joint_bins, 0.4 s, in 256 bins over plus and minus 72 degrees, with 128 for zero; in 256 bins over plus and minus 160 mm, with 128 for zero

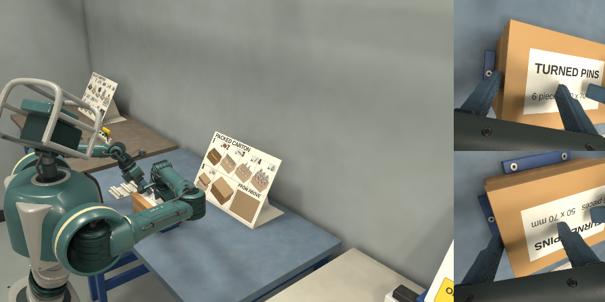R joints 87 -2 -94 78 -99 63 -101, 464 172 107, 18 37 -91, -10 93 36, 70. L joints 59 78 -65 114 -92 57 29, 460 305 106, 37 -35 -86, -12 -94 33, 70. Torso joints 438. Base. Camera -222 -1098 958, 57 72 -40, 79 -62 1

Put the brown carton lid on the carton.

126 128 127 127 127 126 128 162 126 128 127 127 127 126 128 161 128 128 128 128
